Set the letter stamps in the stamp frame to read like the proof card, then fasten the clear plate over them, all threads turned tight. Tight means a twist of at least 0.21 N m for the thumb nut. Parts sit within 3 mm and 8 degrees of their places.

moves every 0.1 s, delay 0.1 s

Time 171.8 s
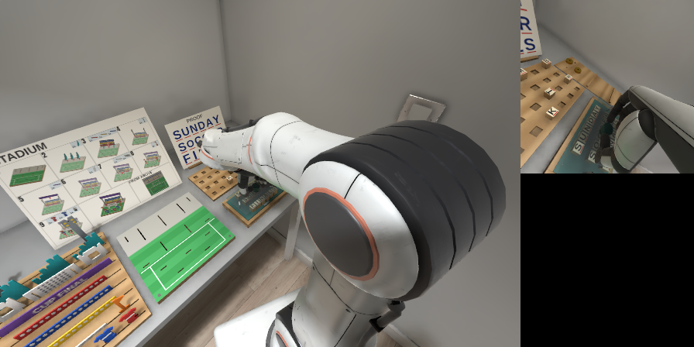C544 R496640386500600500571500571016t524540654i524593656m509562603r486558587l469556580e524530278

R500488510499486499500r500499504
R499494516499483499500r500500503l500500501
R498497520499482499500m500500501r500501502
R498498524499482499500
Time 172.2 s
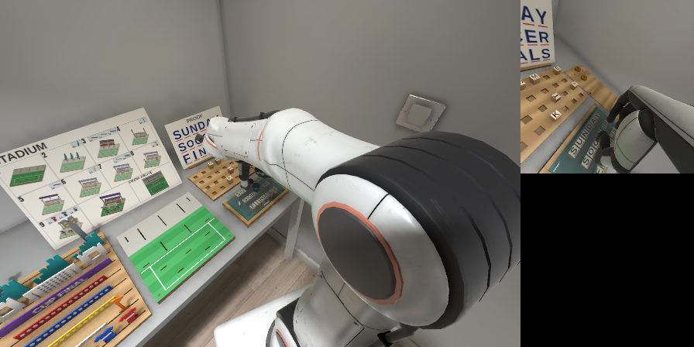C544 R496636391501600498555501583016t524540654i524593656m509562605r486556593l470555584e524530277

R498498526500481499500
R498498527501481499500
R497499528501482499500
R497499530501482499500
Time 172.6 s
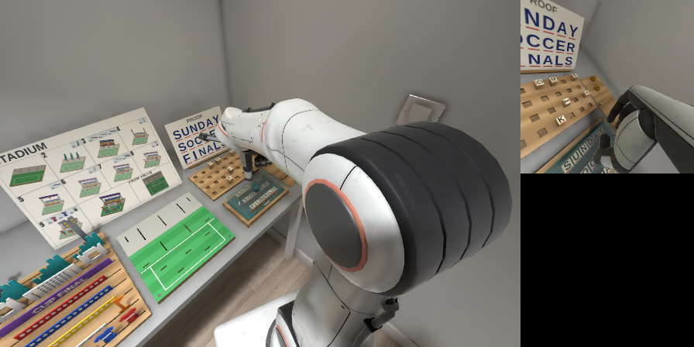C544 R495635401504600498533501594016t524540654i524593656m509562605r486557593l469555584e523530281

R498499530501482499500
R498499531501481499500
R497499531501481499500
R497499531501482499500
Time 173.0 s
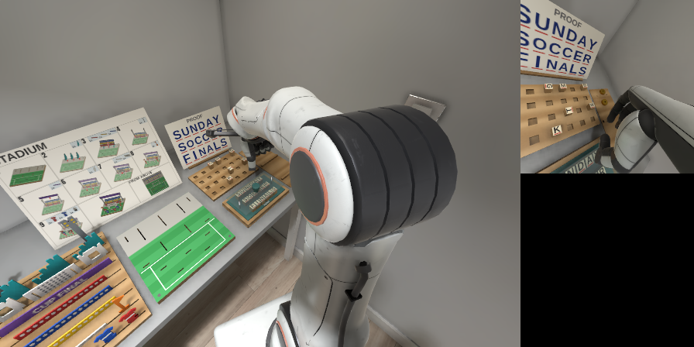C544 R494635415508600499502501600016t524540654i524593656m509562605r486557593l469555584e520531292

R498499531502482499500
R498500530502482500500
R498500530502482500500
R498500530502482500500
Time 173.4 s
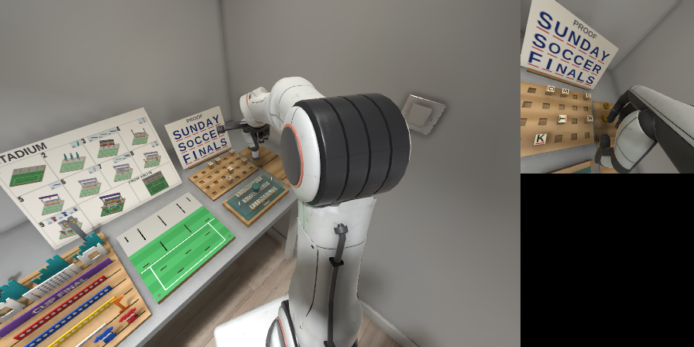C544 R493635429510599502474501597016t524540654i524593656m509562605r486557593l469555584e519534304

R497501530501482499500
R497502529501482499500
R497503529502481500500
R498503528502482501500
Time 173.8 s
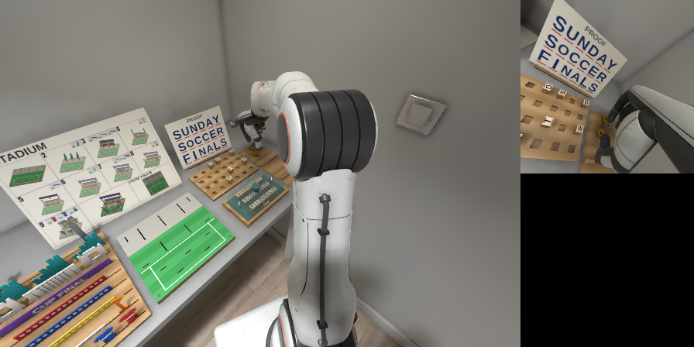C544 R492636442512599506449501586016t524540654i524593656m509562605r486557593l469555584e520540317

R498504527502482500500
R498507525502482500500
R498509523502481500500
R499513520502482500500
